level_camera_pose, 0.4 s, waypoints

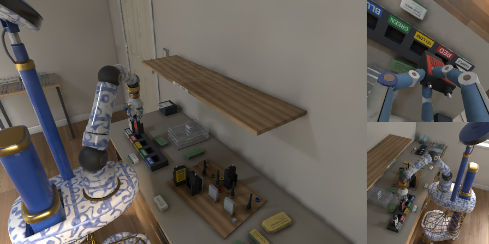R -300 699 1214, -3 100 1, -54 -2 84, 18, tips 0 -13 144, 16 8 145, -18 9 145. Base. Camera 915, -1 51 86, 100 2 0
R425675554497600501446498584018t500500500i500500500m500500500 B500500500

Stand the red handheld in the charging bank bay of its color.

R419686565498600504448496585003t500517490i468486477m532487478
